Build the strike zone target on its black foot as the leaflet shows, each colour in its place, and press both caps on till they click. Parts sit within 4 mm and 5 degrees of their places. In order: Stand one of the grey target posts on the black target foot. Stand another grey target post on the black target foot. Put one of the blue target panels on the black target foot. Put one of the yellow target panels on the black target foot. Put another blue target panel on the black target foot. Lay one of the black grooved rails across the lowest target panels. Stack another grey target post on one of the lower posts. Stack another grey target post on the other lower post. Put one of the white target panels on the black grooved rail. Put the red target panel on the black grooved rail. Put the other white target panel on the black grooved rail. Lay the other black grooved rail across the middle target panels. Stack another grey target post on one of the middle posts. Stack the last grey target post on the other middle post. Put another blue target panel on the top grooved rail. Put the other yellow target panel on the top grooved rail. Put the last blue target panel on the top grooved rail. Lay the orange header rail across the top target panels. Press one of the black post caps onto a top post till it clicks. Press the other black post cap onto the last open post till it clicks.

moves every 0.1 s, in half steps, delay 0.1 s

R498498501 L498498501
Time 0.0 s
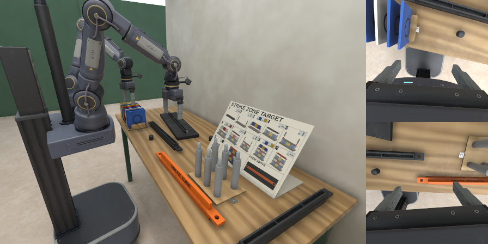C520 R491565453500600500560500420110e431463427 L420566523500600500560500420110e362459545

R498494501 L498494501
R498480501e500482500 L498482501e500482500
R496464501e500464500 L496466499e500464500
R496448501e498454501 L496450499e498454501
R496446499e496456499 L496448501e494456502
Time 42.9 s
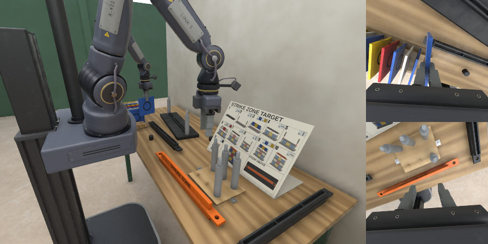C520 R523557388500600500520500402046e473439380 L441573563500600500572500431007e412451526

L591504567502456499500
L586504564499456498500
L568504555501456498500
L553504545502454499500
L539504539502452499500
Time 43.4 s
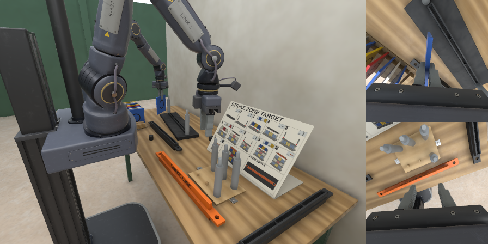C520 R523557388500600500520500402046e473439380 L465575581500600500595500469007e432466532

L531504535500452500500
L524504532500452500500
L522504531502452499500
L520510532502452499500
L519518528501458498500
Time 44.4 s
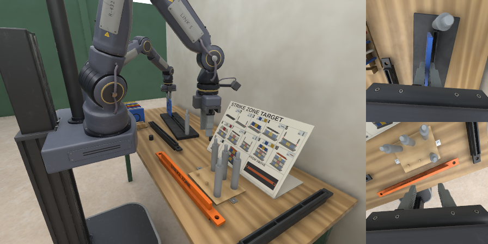C520 R523557388500600500520500402046e473439380 L475584594500600500594500533007e442483537

L499496498
hold
L504498499
L506498500
L509498502
L509498502
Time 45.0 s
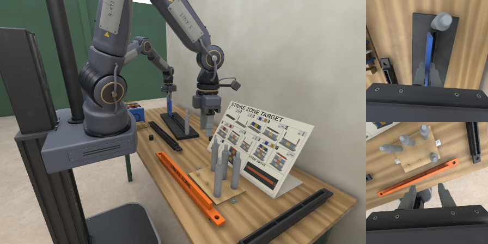C520 R523557388500600500520500402046e473439380 L476584595500600500594500533007e442484537

L509498502
L509498502
L509498502
L509498502
L509498502
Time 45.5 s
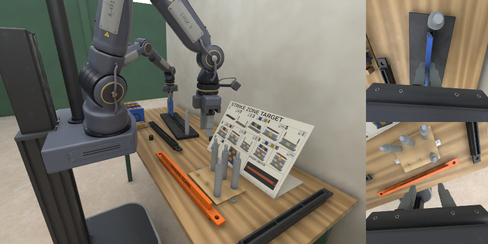C520 R523557388500600500520500402046e473439380 L479584595500600500594500533007e444486537

L509498502
L504502501
L502506499
L498508499
L498508499
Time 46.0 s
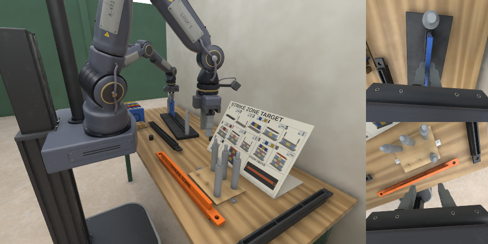C520 R523557388500600500520500402046e473439380 L481585596500600500594500533007e444488537

L498510499
L499510498
L499508498
L499508498
L498508499
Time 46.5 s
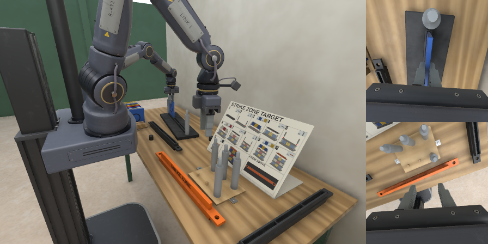C520 R523557388500600500520500402046e473439380 L481588596500600500594500533007e445490538

L498508501
L500508500
L499508498
hold
hold
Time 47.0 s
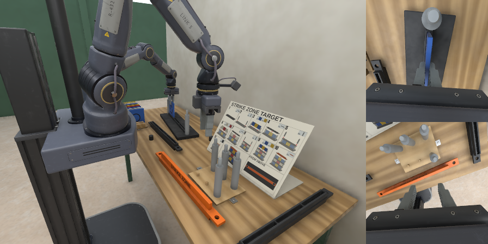C520 R523557388500600500520500402046e473439380 L481590596500600500594500533007e445492539

L499504498500500500515
hold
hold
hold
hold
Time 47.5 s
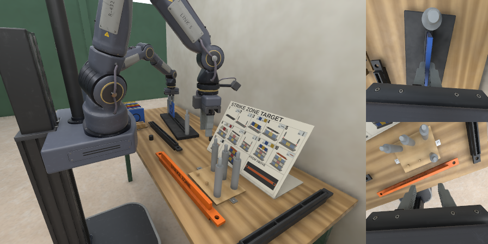C520 R523557387500600500520500402046e473439380 L481590596500600499594500533014e445492539

L499494498502500499500
L498470499
L495444497
L482416497500508500500
L465404494500518500500
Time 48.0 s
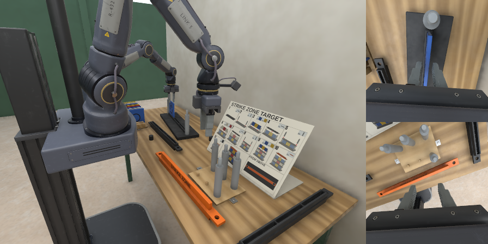C520 R523557388500600500520500402046e473439380 L480580596500600500595500531022e443484537

L438422489500530500500
L415456488500542500500
L404488487500548500500
L398506487500550500500
L402516485498548501500
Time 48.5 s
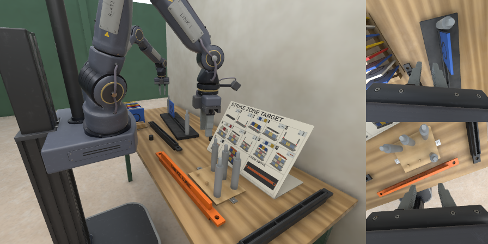C520 R523557388500600500520500402046e473439380 L459570593501600500600499494022e428467535

L402518487499548502500
L402520485501550502500
L400522486500550500500
L404520487500548500500
L404520487500548500500
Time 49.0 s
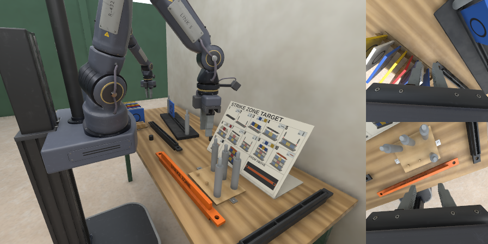C520 R523557388500600500520500402046e473439380 L435575590500600500590500456022e416462537

L402518485500550500500
L402518485500550500500
L404520485500548500500
L408520486500546500500
L424516489501538502500
